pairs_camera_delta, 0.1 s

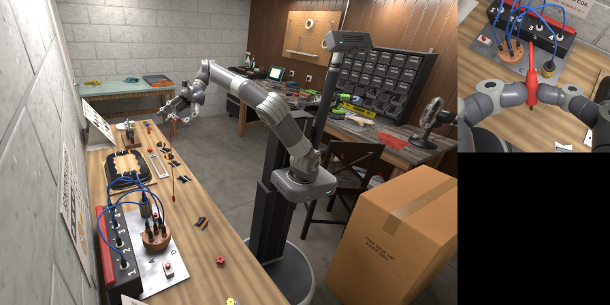R -215 -135 1036, -44 88 -17, -82 -32 47, 7, tips 0 -18 157, 30 99 175, 0 12 160, -30 95 176. Base. Camera 867, 5 -87 -49

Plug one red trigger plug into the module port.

position x=+15 y=-8 z=-7 rotation rx=-2.6 ry=+6.7 rz=+5.2 grip=-7 thumb thumb_x=+0 thumb_y=+4 thumb_z=-2 index index_x=+0 index_y=+0 index_z=+0 middle middle_x=+0 middle_y=-8 middle_z=-5 ring ring_x=+0 ring_y=+0 ring_z=+0 | base forward=+0 left=+0 turn_left=+0.0
